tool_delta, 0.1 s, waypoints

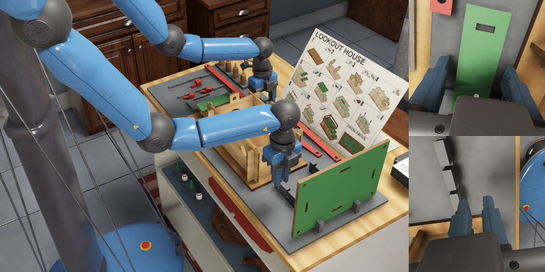R 165 935 910, 0 100 0, -86 0 -51, 17. L 167 1020 1365, 5 100 -7, -86 1 -51, 66. Base. Camera 1063, -3 65 76, 100 5 0

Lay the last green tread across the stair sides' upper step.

R500500500500500500500 L499500506499500499500 B500500500
